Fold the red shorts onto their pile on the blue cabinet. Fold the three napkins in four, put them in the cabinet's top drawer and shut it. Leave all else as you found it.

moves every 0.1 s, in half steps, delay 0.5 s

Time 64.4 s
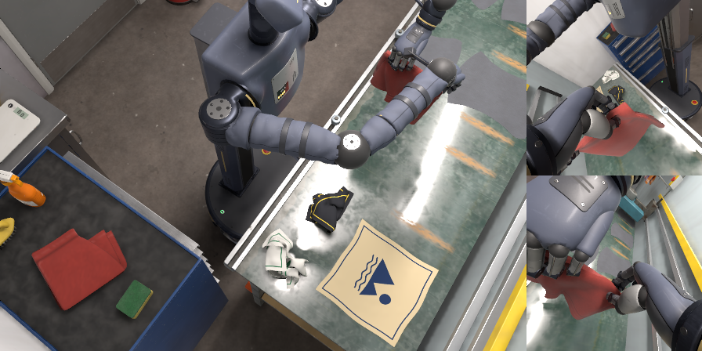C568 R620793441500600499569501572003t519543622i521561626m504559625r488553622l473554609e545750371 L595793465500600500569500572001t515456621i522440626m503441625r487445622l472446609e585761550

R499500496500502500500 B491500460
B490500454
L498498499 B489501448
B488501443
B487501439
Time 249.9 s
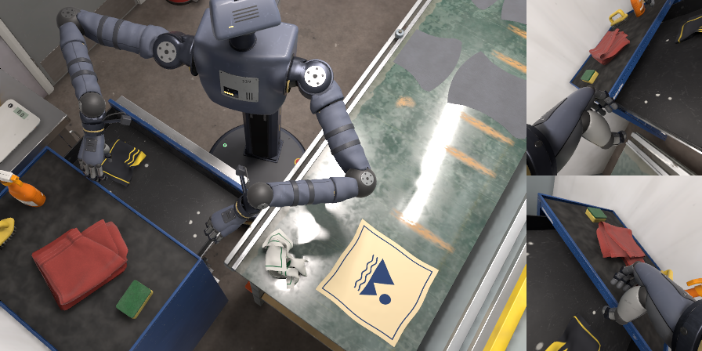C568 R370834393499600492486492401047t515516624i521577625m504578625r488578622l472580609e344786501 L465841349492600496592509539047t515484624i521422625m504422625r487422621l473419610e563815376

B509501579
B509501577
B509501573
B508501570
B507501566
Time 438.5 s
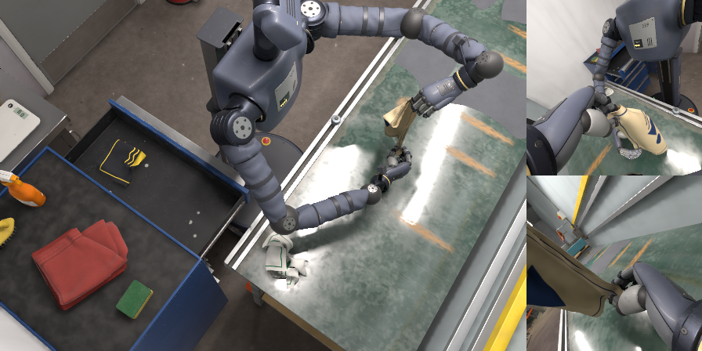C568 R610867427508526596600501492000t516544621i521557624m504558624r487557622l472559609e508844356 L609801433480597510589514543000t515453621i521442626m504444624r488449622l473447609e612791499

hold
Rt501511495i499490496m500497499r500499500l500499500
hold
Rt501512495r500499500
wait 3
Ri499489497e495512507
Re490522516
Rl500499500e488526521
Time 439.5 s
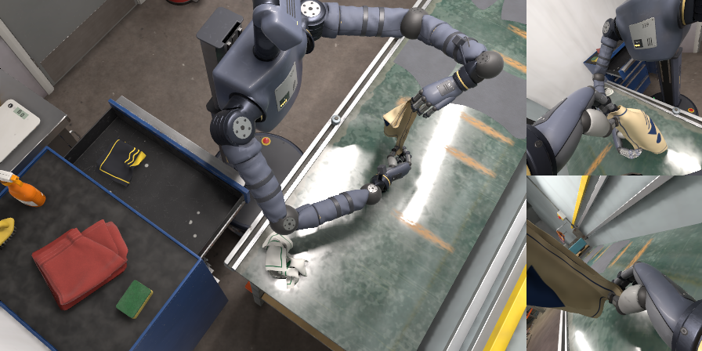C568 R610867427508526596600501492000t516544621i521557625m504556624r487553622l472555609e508844356 L609801433480597510589514543000t515453621i521442626m504444624r488449622l473447609e612791499

R499500497498500499500m500496499r500499500e488522517 L499502502
R494500492496502501500t502513495i500489496e487510502 L501508504497496501500
R488496485491504501500l500499500e485494482 L501512509495492502500
R481494474485506501500i499488496e482476462 L504518514495488502500
R477496469482506502500t501514494m501496499r500499500l500499500e482458449 L505524517492484504500
R474494465478506503500e485444442 L505528517490482505500
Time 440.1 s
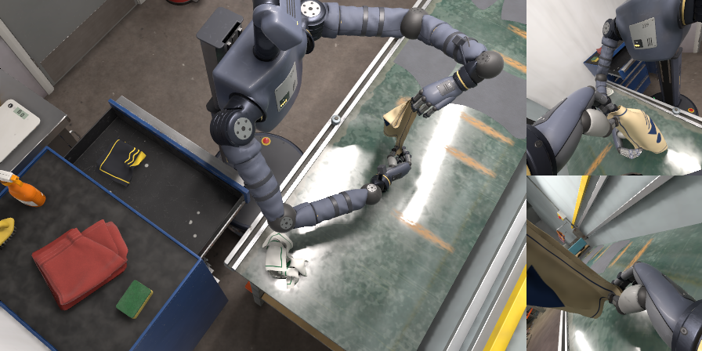C568 R610867427508526596600500492000t516544622i521557625m504556624r487553622l472555609e506847359 L609801433480597510589514543000t515453621i521442626m504444624r488449622l473447609e612791499

R472494465475508504500l500499500e487434440 L504528518490482505500
R472492465477508505500t502515494r500499500e488430443 L504530518492482506500
R473490467478508503500e489436454 L503530516490482505500
R473490467477506505500m500496498e482454466 L500530513490484505500
R473490469476506507500i500487495e476472477 L500530511492484504500
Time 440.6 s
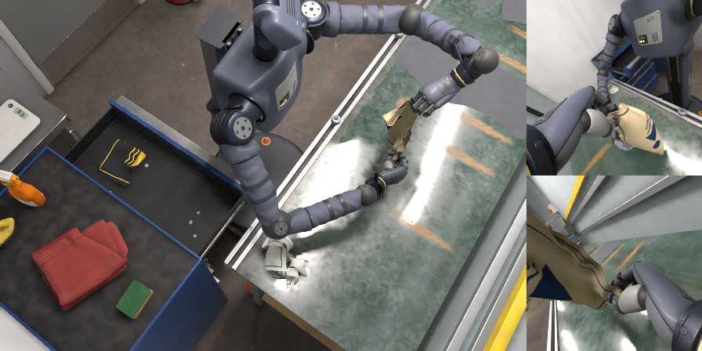C568 R605867421512538592599501487000t516543622i521556626m504555624r487552622l472554609e502844352 L610806435477597502584519552000t515453621i521442626m504444624r488449622l473447609e612795506

R475488470476508507500 L500530511494486504500
R475486470476508507500l500499500 L499530510492486504500
R475486470476506507500 L499530508493486502500e485514541
R476484470476506507500 L499530508493488502500e487508538
R476484470476506507500 L499530508493488502500e485512535
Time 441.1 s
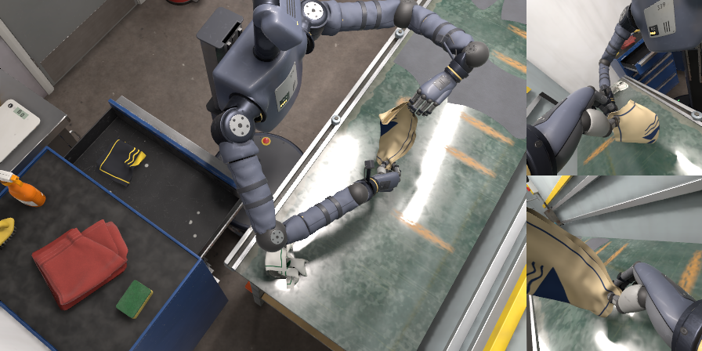C568 R598865411516558580598501480000t516544622i521557626m504555624r487550622l472553609e498828339 L610814439473596490573527562000t515453621i521442626m504444624r488449622l473447609e610802520

R476484472476506507500 L499528508493486502500
R476484477476508507500 L497528508493486502500
R478484477476508507500 L497528508493486502500
R479484480478506507500 L497528508492486504500
R483484483478506509500 L496528505494488504500
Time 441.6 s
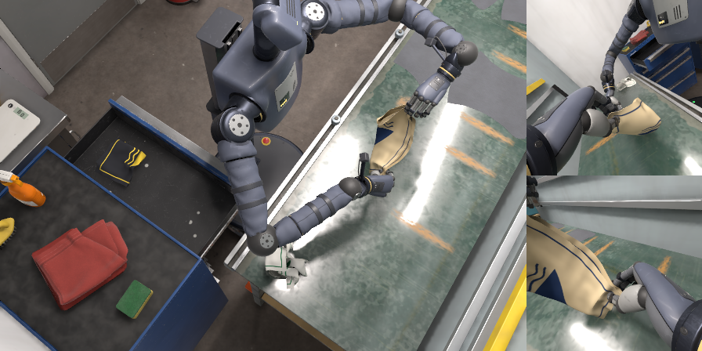C568 R591862402517575564596501473000t517544622i522556626m504555624r487550622l472552609e491823335 L610823441473594480564533569000t515453621i521442626m504444625r488449622l473447609e606806530

R484486484476506508500 L497528503495488502500
R486486486478506509500 L497528503494486500500
R485488488477506511500 L497528503494486500500
R484488490477506511500 L497526503496488501500
R487488489477506511500e527474501 L495526502496488501500
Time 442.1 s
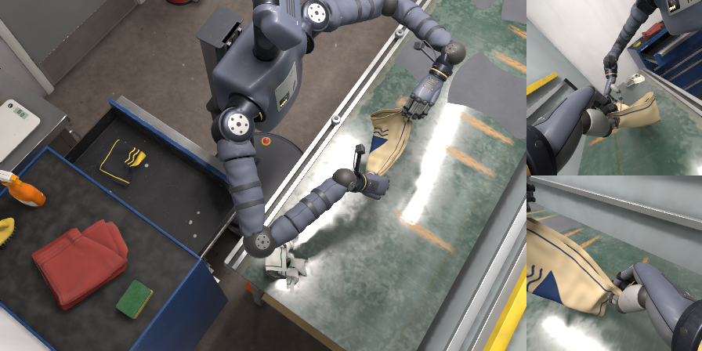C568 R585858395516588545594500466000t517544622i522557626m504555624r487550622l472552609e489818332 L610830442474592471554539575000t515453621i521442626m504444625r488449622l473447609e602810539

R489488490477506511500 L495528502496488501500
R488488492477506511500 L496528501495488502500
R487488493477506511500e533468503 L496526501495488502500
R489488494477506511500 L496524501494488500500
R491488495480506510500 L496524501494488500500
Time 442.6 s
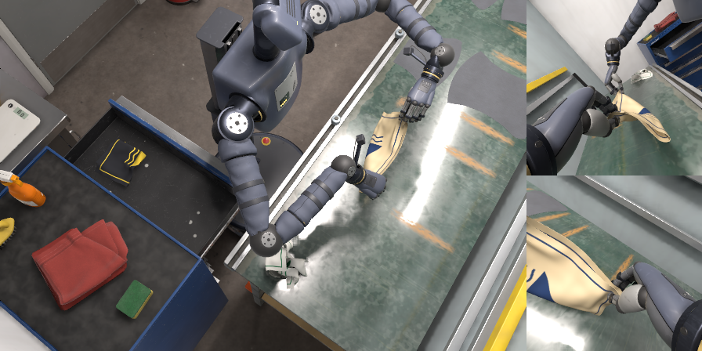C568 R581855391510596524592501460000t517544622i522557626m504555624r487550622l472552609e494814332 L609838443477590463544543579000t515453621i521442626m504444625r488449622l473447609e597813546

R493490495481504510500 L494524500496488501500
R492492497482504509500 L494520498497490501500
R496494499485504505500 L496514499497492501500
R498496499490502505500 L498510499498494499500
hold
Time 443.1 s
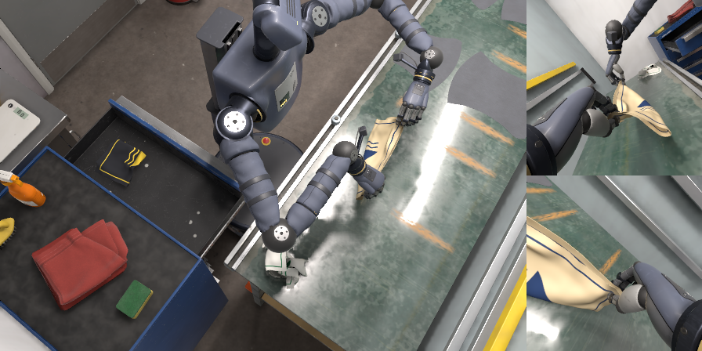C568 R578852387501600503589501454000t517544622i522557626m504555624r487550622l472552609e503806333 L608845443481588456535548581000t515453621i521442626m504444625r488449622l473447609e593814551

R498498499
hold
hold
hold
hold
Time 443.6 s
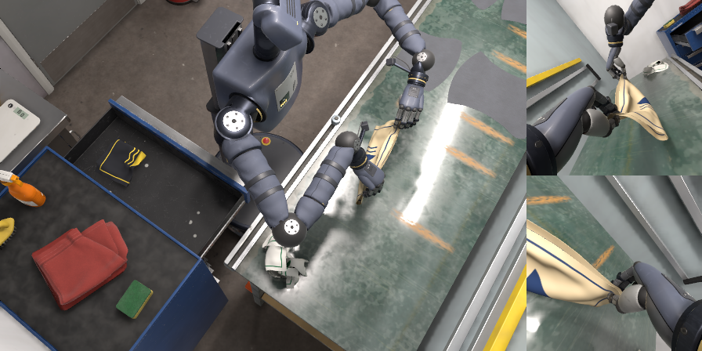C568 R576850387495599491588500452000t516544622i522557626m504555624r487550622l472552609e510803336 L607849442484587453528550582000t515453621i521442626m504444625r488449622l473447609e591815554

hold
R500508500 L501508498
R500516500 L501518498
R503526499 L503528497e502506494
R503532497 L508534496
R506536496501500503500 L511538493
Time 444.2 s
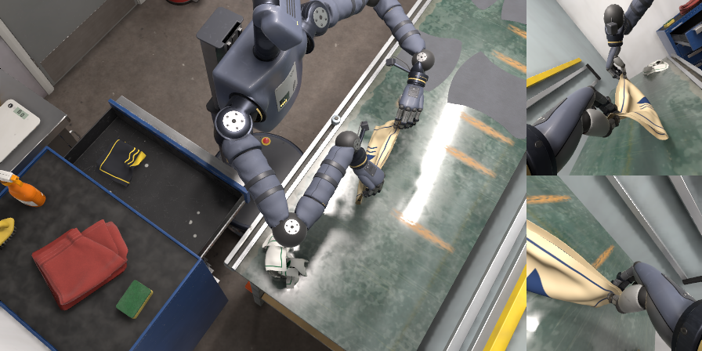C568 R576850386495599490588500452000t516544622i522557626m504555624r487550622l472552609e510803336 L607849442484587453528550582000t515453621i521442626m504444625r488449622l473447609e591815555

R511536493503500503500 L513540492
R519536490502500505500 L521536488499498497500
R527534484504500508500e510506508 L526534486
R534532482506500508500e509504505 L529532483499498496500
R536532481506500508500e512506508 L532532482499498496500
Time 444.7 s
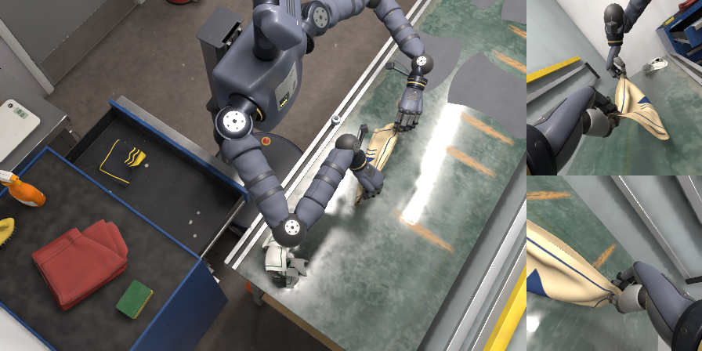C568 R576855386495599490588500452000t516544622i522557626m504555624r487550622l472552609e510806337 L608855442484587453528550582000t515453621i521442626m504444625r488449622l473447609e591817553

R535532480504500508500 L532530482499498496500
R532532482504500508500 L531532483499496496500
R531532483506500508500 L529532485
R531532483506500508500 L529532485497498497500
R532532482506500508500 L529532483498498495500
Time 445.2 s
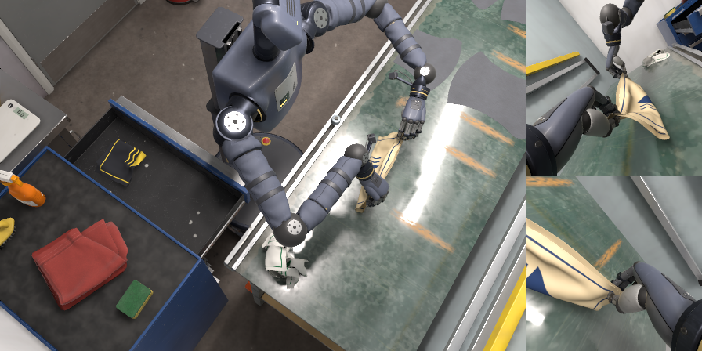C568 R582865383488599494587507452000t516544622i522557626m504555624r487550622l472552609e511809338 L614865438486587452528550582000t515453621i521442626m504444625r488449622l473447609e592824547

R530532481506502508500 L529532483499496496500
R532530482506500508500 L531530483499496496500e509512469
R532528482506500508500 L531528483499498496500
R534528482505500510500 L531528483499498496500
R535528480505500510500 L529528483499498496500
